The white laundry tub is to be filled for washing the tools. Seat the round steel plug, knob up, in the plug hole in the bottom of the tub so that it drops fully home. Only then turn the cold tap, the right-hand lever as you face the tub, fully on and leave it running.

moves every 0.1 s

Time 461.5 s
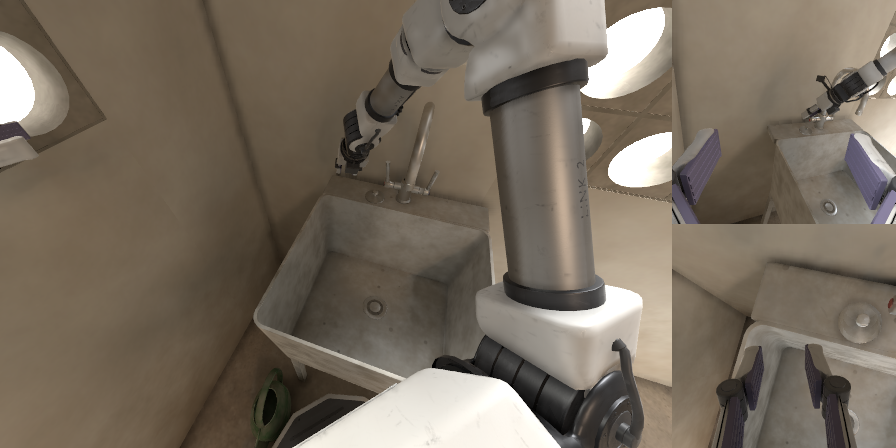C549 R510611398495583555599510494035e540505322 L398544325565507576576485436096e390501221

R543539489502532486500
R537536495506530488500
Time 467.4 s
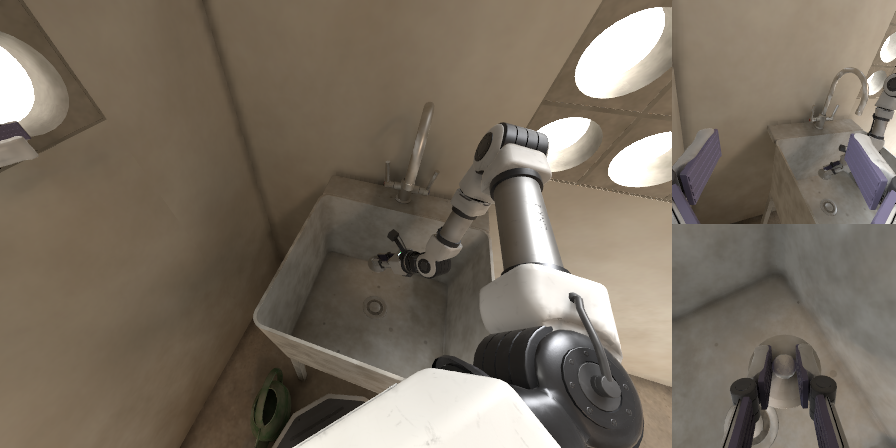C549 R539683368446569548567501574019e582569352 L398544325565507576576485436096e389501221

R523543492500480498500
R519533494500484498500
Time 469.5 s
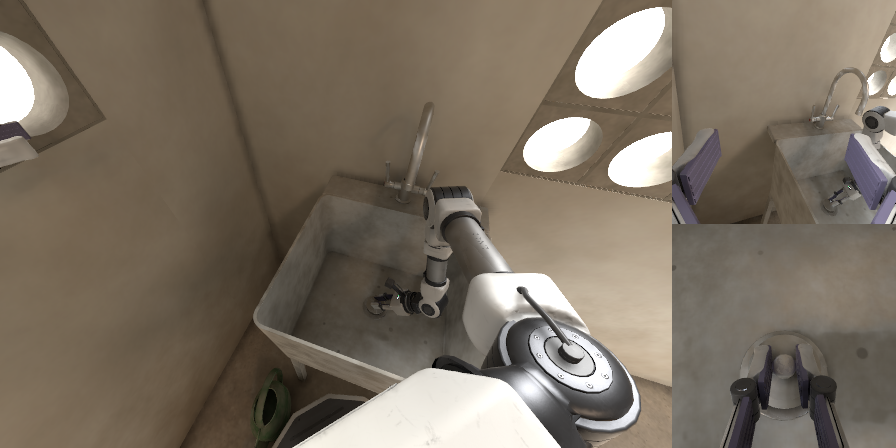C549 R538716346437571532545500589019e565601352 L398544325565507576576485436096e389501221

R500515499
R500514500
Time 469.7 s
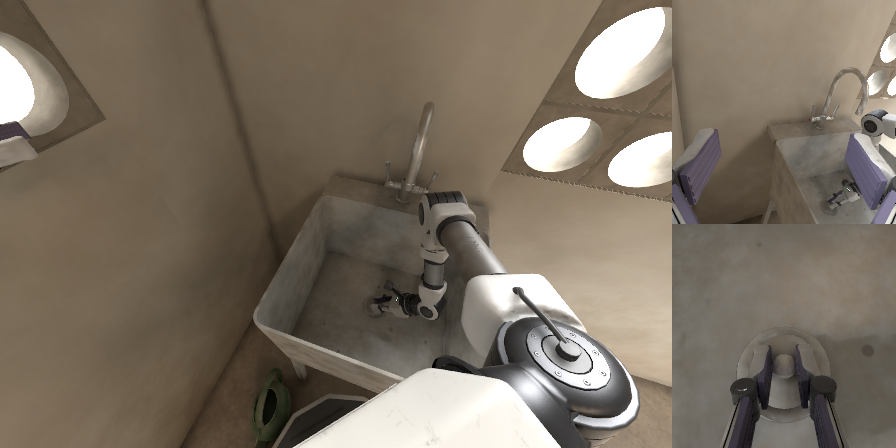C549 R538719346437571532545499589019e563605351 L398544325565507576576485436096e389501221

R501514499
R501513499
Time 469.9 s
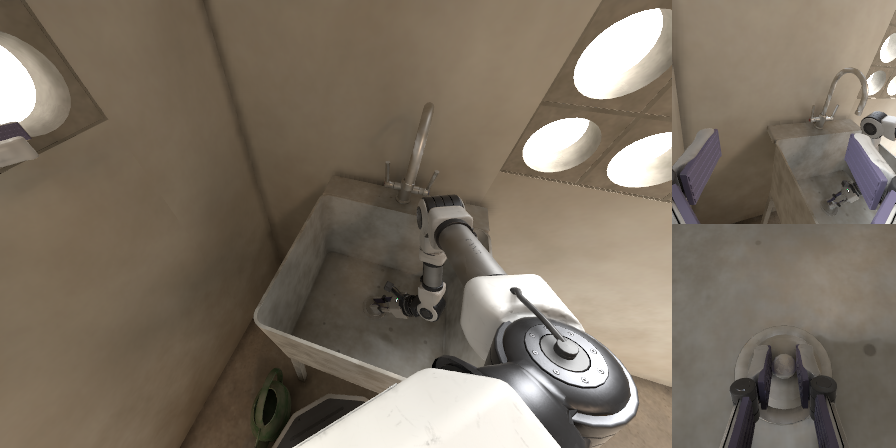C549 R538720347437570533545499589020e562607351 L398544325565507576576485436096e390501222

R501514499
R501512499
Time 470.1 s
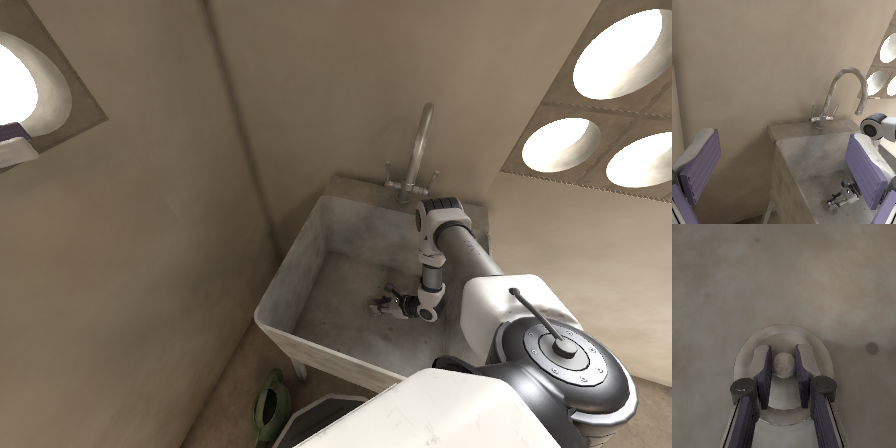C549 R538721347436570533545500589019e562609351 L398545326565507576576485436096e389501222

R501509499
R501505499
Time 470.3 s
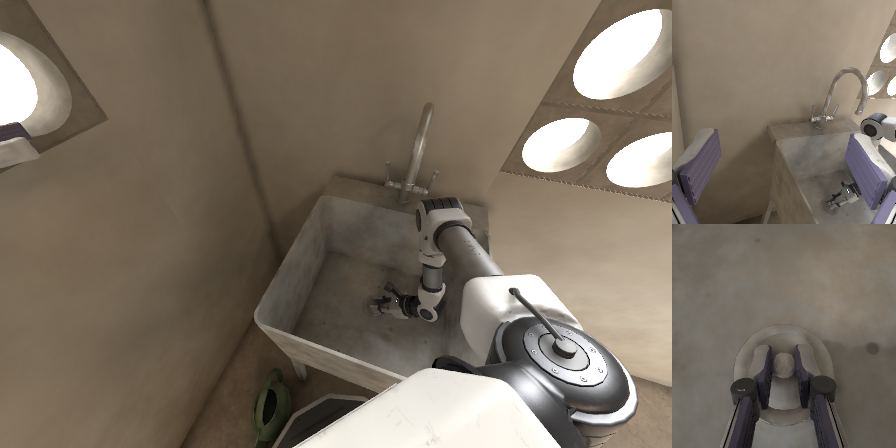C549 R538721347436570532545500589019e562608351 L398545326565507576576485436096e389501222

R501501499
R500500499
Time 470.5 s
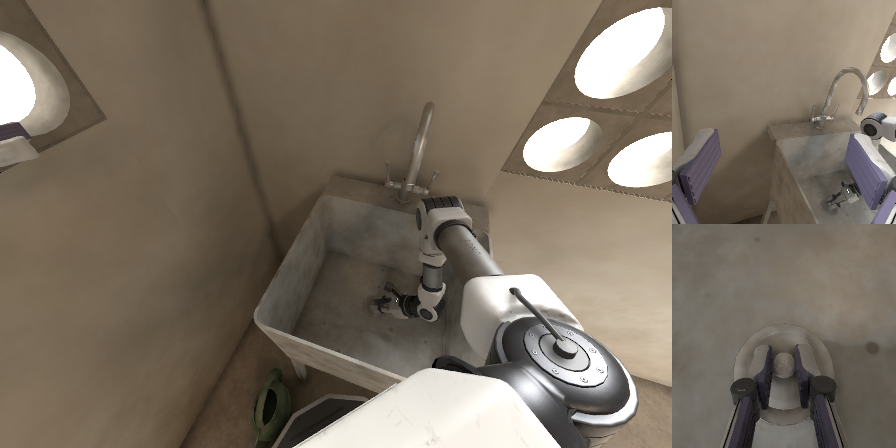C549 R538720346437570532545500589019e562608350 L398544326565507576576485436096e389501221

hold
hold
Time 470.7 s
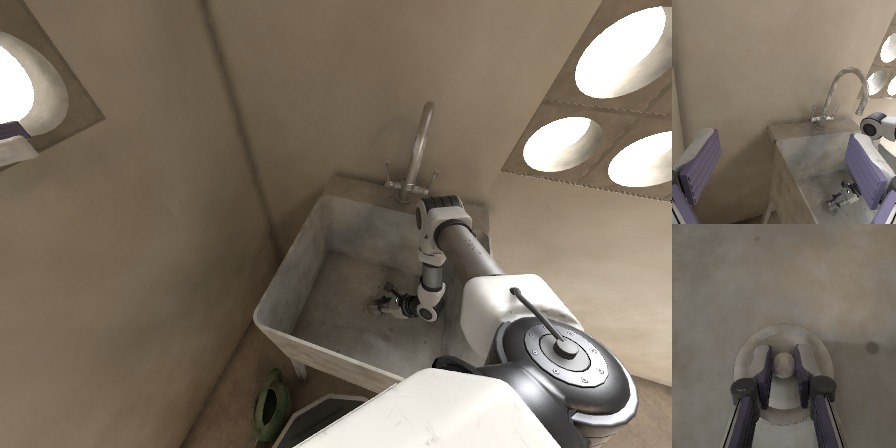C549 R538720346437571532545500589019e562607350 L398544325565507576576485436096e389501221

hold
R501500499
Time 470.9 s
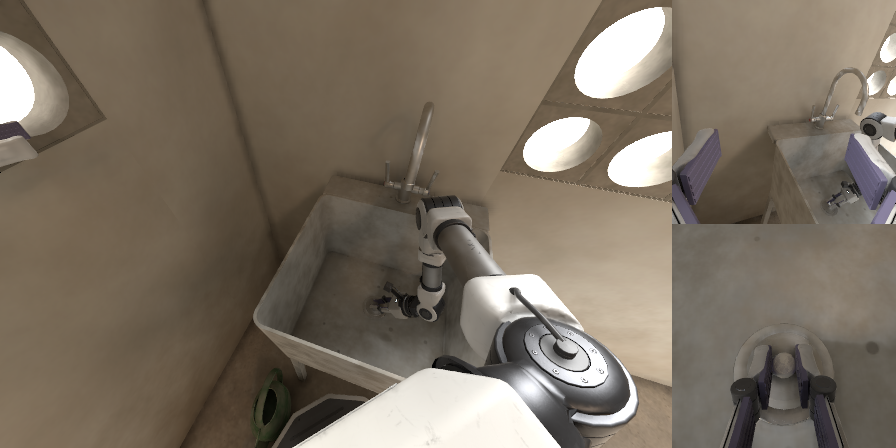C549 R538721346437571532545500589019e562607350 L398544325565507576576485436096e389501221

R501500499500500499524
hold
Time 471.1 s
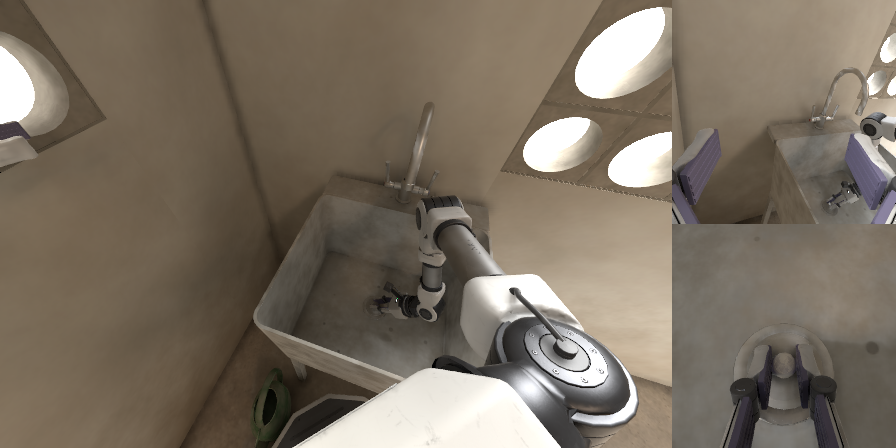C549 R538720346437571532546500589025e562607350 L398544325565507576576485436096e389501221

hold
hold
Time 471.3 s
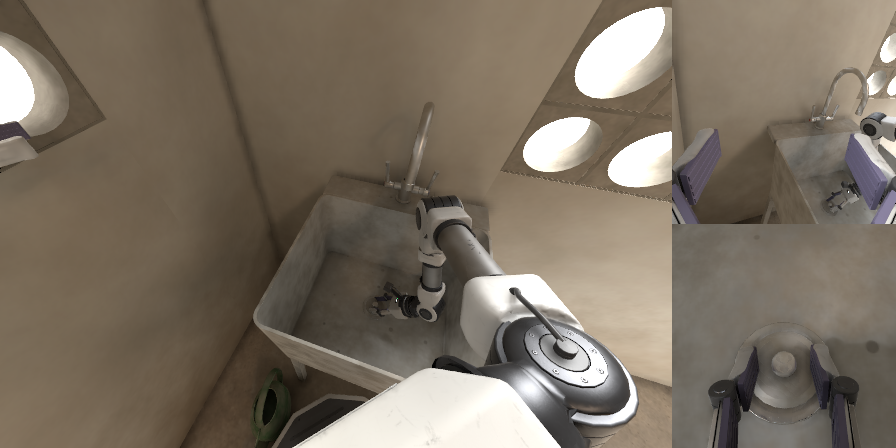C549 R538721346437571532545500589043e562607350 L398544325565507576576485436096e389501221

hold
hold
R500494500
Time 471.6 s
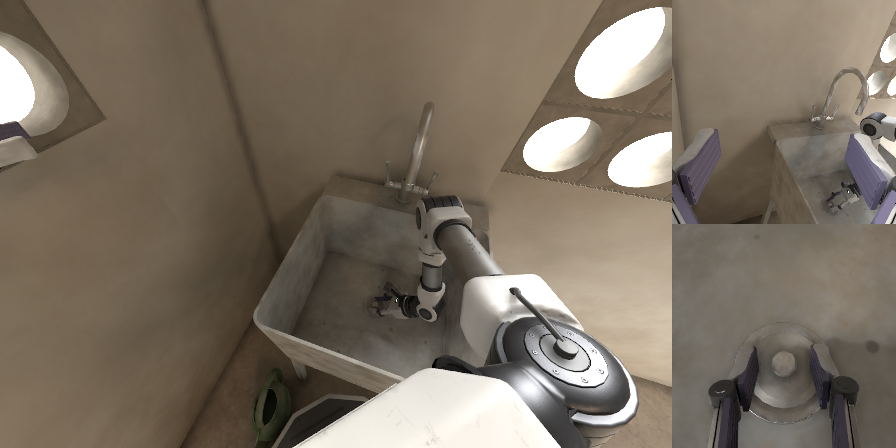C549 R538721346437571532545499589043e562607350 L398544325565507576576485436096e389501221

R500484500
R502470501501503502500
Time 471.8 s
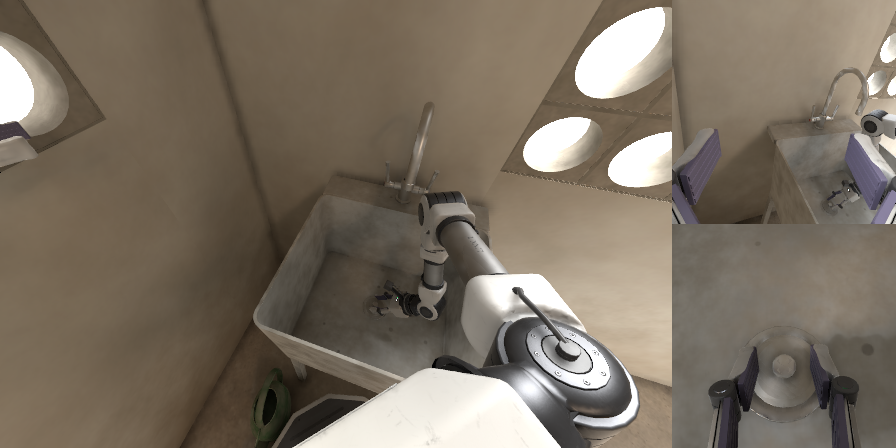C549 R538717346438571532546499589043e563605351 L398544325565507576576485436096e389501221

R506458504502508504500
R509448507503514505500
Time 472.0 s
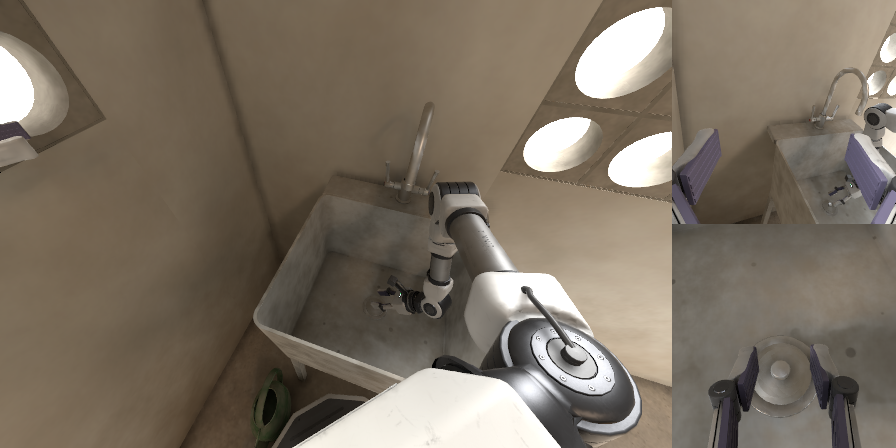C549 R540708347438569538552500586043e568598352 L398544325565507576576485436096e389501221

R512440512504519506500
R513436516504522506500
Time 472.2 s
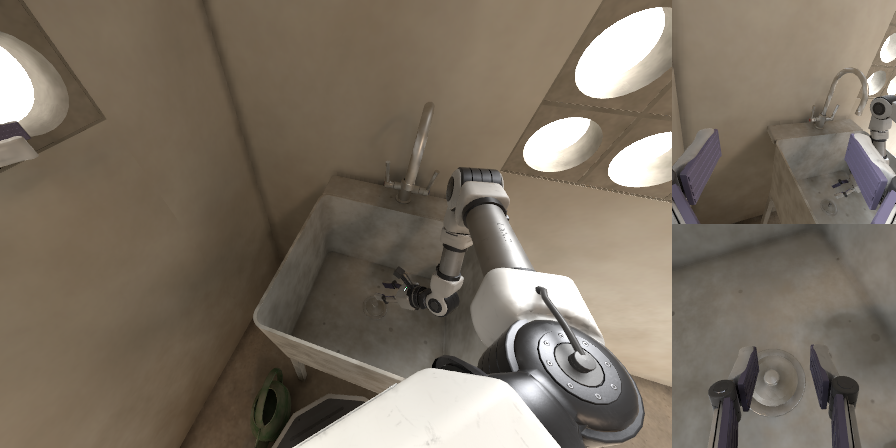C549 R542695350442566548563499577043e575590353 L398544325565507576576485436096e389501221

R515435521505524505500
R516438524505526504500
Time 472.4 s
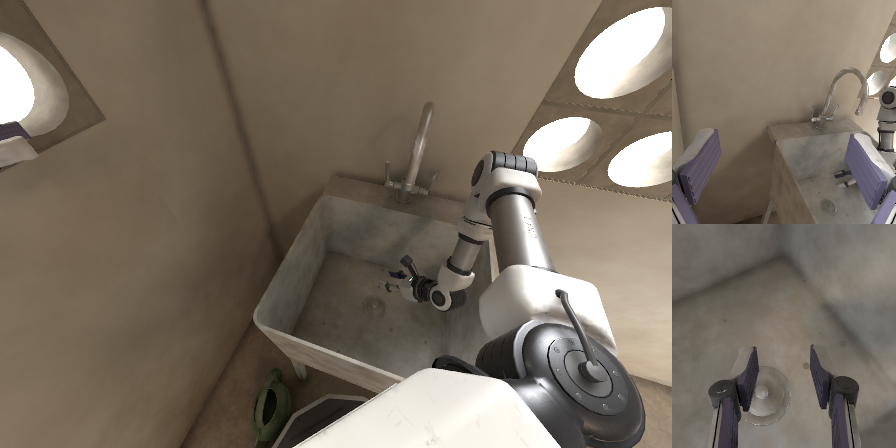C549 R545683354449563559575499566043e585580351 L398544325565507576576485436096e389501221

R518438527506527504500
R519439528506527503500
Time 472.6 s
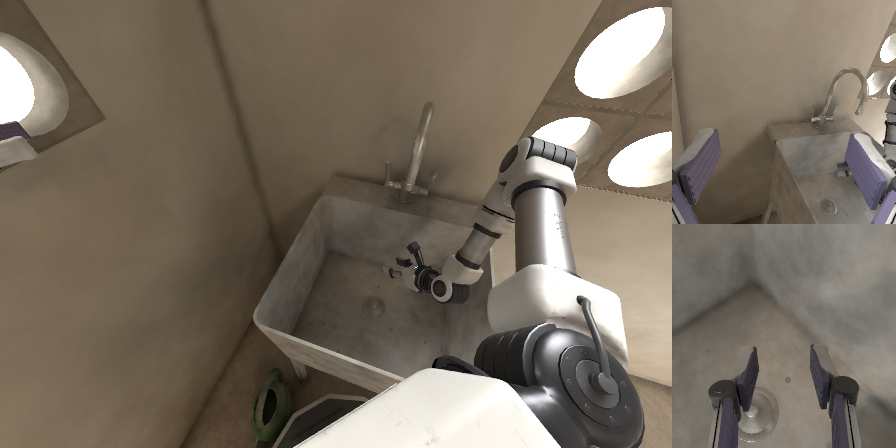C549 R548671360459559570586499551043e594571348 L398544325565507576576485436096e389501221

R521440529506527503500
R523441531506527503500
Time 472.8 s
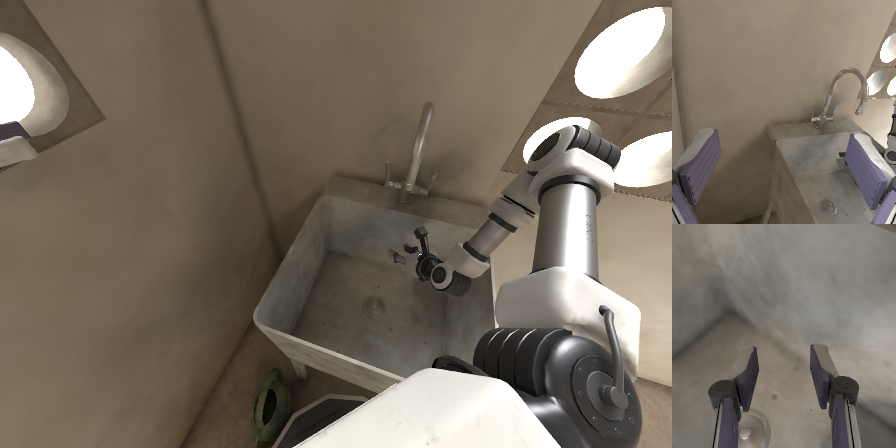C549 R552659366472556578594499534043e603563343 L398544325565507576576485436096e389501221

R524442532506527504500
R525444533505526504500
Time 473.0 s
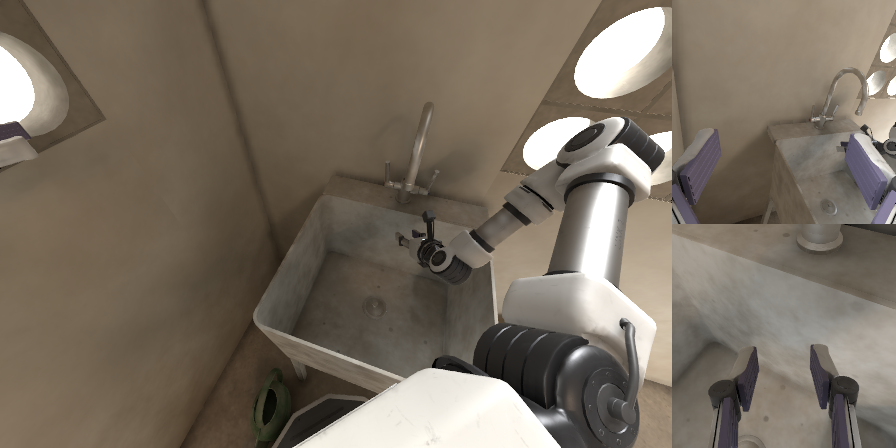C549 R556648372485553583599501517043e610558337 L398544325565507576576485436096e389501221

R527445534505525504500
R528447536504523504500
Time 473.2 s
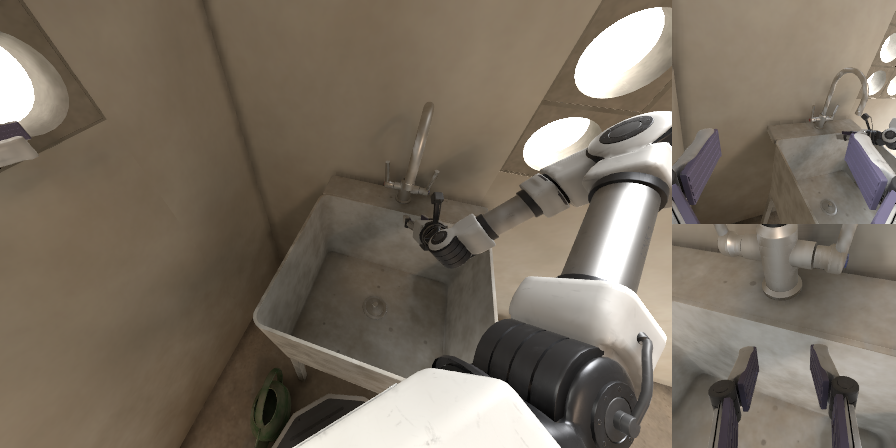C549 R562637380498551586600504501043e615553332 L398544325565507576576485436096e389501221

R529450539503522505500
R529455541503519506500
